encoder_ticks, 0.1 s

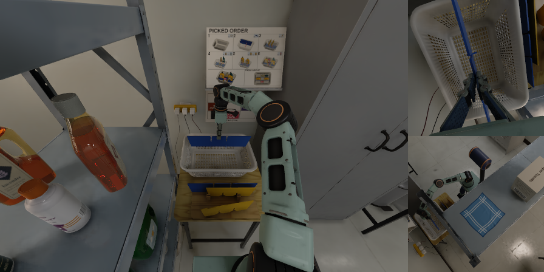R joints 18 66 55 55 -50 80 -64, 680 46 968, -1 -1 -100, -100 1 1, 4. Torso joints 391. Base. Head 0 40. Camera 5 135 1536, 76 0 -65, 0 -100 0
2253,2796,2674,2679,1481,2953,1321,4,391,0,0,2048,2048,2505

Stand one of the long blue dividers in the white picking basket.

2213,2847,2654,2594,1467,2949,1293,0,391,0,0,2048,2049,2505
